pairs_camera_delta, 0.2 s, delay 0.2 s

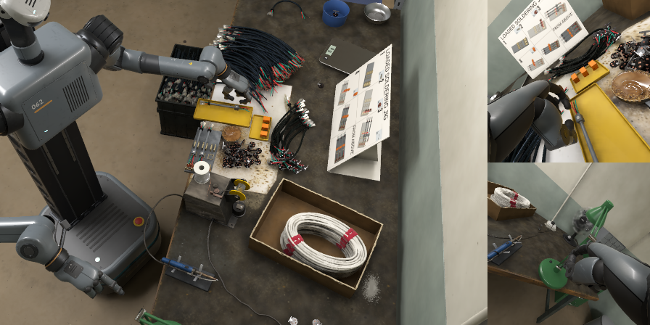R -389 338 1388, 19 63 75, 86 26 -44, 0, tips 35 77 94, 30 110 120, 6 40 64, -13 37 60. L -26 -237 1966, -6 54 84, -99 -12 1, 10, tips 17 -28 107, 26 -65 109, 6 -44 75, -13 -40 66. Base. Camera 2322, 4 -54 -84

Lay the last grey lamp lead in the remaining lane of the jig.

R: position x=+0 y=+0 z=+0 thumb thumb_x=+0 thumb_y=+0 thumb_z=+0 index index_x=+0 index_y=+0 index_z=-1 middle middle_x=+0 middle_y=+0 middle_z=+0 ring ring_x=+0 ring_y=+0 ring_z=+0 | L: position x=+2 y=-3 z=+5 rotation rx=+0.4 ry=-0.9 rz=-1.8 grip=+1 thumb thumb_x=+0 thumb_y=+1 thumb_z=+0 index index_x=+0 index_y=+0 index_z=+0 middle middle_x=+0 middle_y=+0 middle_z=+0 ring ring_x=+0 ring_y=+0 ring_z=+0
